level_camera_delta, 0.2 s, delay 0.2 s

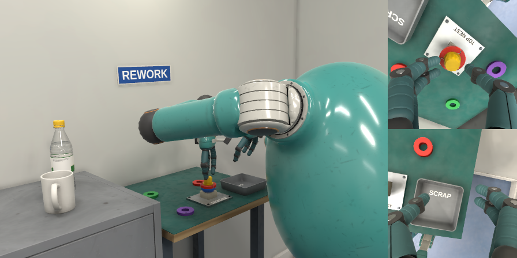R 175 341 1372, -31 90 30, 56 -8 82, 76, tips 0 -47 145, 12 46 147, -12 46 147. L 38 367 1228, 0 100 1, -25 1 -97, 40, tips 0 29 145, 12 -28 147, -12 -28 147. Base. Camera 1264, 0 17 99, 100 3 0

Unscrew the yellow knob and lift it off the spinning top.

R500500500500500500499t500499501i500500500m500500500 L498521498500503500501t500499500i500500500m500500500 B500500500
